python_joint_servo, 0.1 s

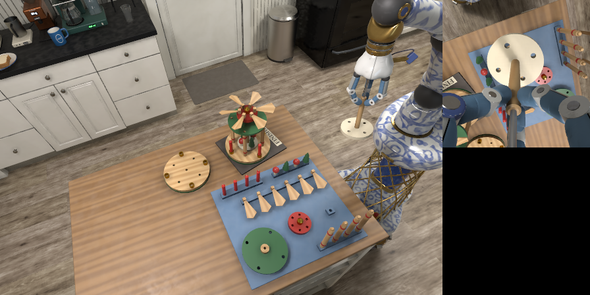R joints -4 21 -20 47 15 113 -39, 500 -22 459, 1 12 -99, 86 50 7, 9, tips 0 -14 146, 9 5 146, -12 7 146. Torso joints 572. Base. Camera 1121 275 1033, -28 -55 -79, -83 54 -8
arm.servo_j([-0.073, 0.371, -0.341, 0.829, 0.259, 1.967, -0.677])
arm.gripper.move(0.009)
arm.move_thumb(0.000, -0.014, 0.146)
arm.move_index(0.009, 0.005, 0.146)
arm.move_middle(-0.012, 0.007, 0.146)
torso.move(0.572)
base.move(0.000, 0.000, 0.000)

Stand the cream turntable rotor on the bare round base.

arm.gripper.move(0.000)
arm.move_thumb(0.000, -0.008, 0.143)
arm.move_index(0.001, 0.001, 0.141)
arm.move_middle(-0.004, 0.001, 0.142)
base.move(-0.006, -0.042, 0.038)
